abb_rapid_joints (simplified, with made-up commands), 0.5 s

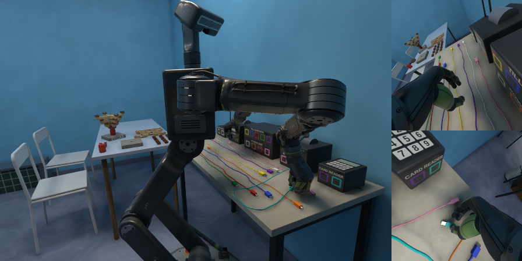R joints 87 21 -119 106 -114 73 -33, 403 -59 22, -19 34 -92, 57 -73 -38, 16, tips 15 31 124, 24 62 125, 6 63 126, -10 40 66, -22 39 60. L joints 99 72 -133 138 -108 107 20, 211 391 96, 3 13 -99, 61 -78 -8, 27, tips 15 -26 124, 23 -68 125, 6 -68 125, -10 -40 66, -22 -39 59. Torso joints 428. Base. Camera 91 -815 444, -8 97 -24, 100 7 -5
T_ROB_R: MoveAbsJ [87.0,20.9,-118.5,106.1,-113.9,72.6,-32.6], v10, fine, tool0;
T_ROB_R: g_MoveTo 16.0;
T_ROB_R: Set_thumb [15.1,31.5,124.3];
T_ROB_R: Set_index [24.1,62.3,124.9];
T_ROB_R: Set_middle [6.4,62.7,125.5];
T_ROB_R: Set_ring [-9.9,40.1,66.4];
T_ROB_R: Set_little [-21.7,39.1,60.0];
T_ROB_L: MoveAbsJ [98.8,72.0,-133.4,138.4,-107.7,106.7,20.5], v10, fine, tool0;
T_ROB_L: g_MoveTo 27.4;
T_ROB_L: Set_thumb [15.2,-25.5,124.3];
T_ROB_L: Set_index [23.3,-67.6,125.3];
T_ROB_L: Set_middle [6.0,-68.2,125.3];
T_ROB_L: Set_ring [-9.9,-39.9,66.0];
T_ROB_L: Set_little [-21.8,-39.5,59.3];
Set_torso [427.6];
Set_base [0.0,0.0,0.0];

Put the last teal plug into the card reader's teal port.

T_ROB_R: MoveAbsJ [86.5,20.3,-118.6,106.4,-114.3,72.9,-31.5], v10, fine, tool0;
T_ROB_R: g_MoveTo 16.8;
T_ROB_R: Set_thumb [15.3,31.4,124.3];
T_ROB_R: Set_index [24.1,62.4,124.9];
T_ROB_R: Set_middle [6.4,63.0,124.8];
T_ROB_R: Set_ring [-9.9,40.2,66.5];
T_ROB_R: Set_little [-21.3,39.1,60.3];
T_ROB_L: MoveAbsJ [98.8,71.9,-133.4,138.4,-107.7,106.7,20.4], v10, fine, tool0;
T_ROB_L: g_MoveTo 27.2;
T_ROB_L: Set_thumb [15.3,-25.7,124.4];
T_ROB_L: Set_index [24.0,-68.3,125.2];
T_ROB_L: Set_middle [6.4,-68.6,125.2];
T_ROB_L: Set_ring [-9.9,-39.8,66.0];
T_ROB_L: Set_little [-21.6,-39.5,59.4];
Set_base [0.1,0.2,0.0];
